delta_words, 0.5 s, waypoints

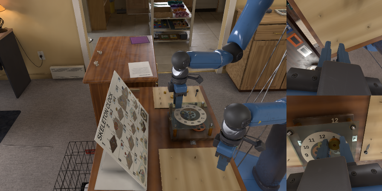R 143 634 819, 1 100 1, -12 -1 99, 25. L 265 660 501, 0 100 0, 58 0 82, 18. Base. Camera 752, -1 58 81, 100 2 0

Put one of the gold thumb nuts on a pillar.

R left 29 up 5 near 105 cw 2 close 25 L right 0 B500500500
